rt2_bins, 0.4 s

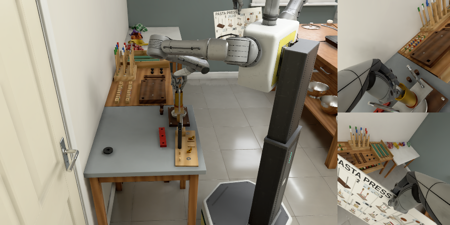R 502 -624 561, -21 10 -97, 88 -41 -23, 0, tips 17 44 133, 26 56 136, 7 56 135, -11 46 60. L 540 18 215, 3 2 -100, -87 -50 -4, 7, tips 17 -38 134, 26 -61 135, 6 -60 135, -11 -46 60. Base. Camera -416 1340 1007, 53 -68 -51, -79 -61 0

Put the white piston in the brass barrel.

0 128 128 128 128 128 128 255 128 128 128 128 128 128 128 128 128 128 128 128 128 128 124 128 128 128 255 128 127 128 127 129 128 128 128 128 128 128 128 128 128 128
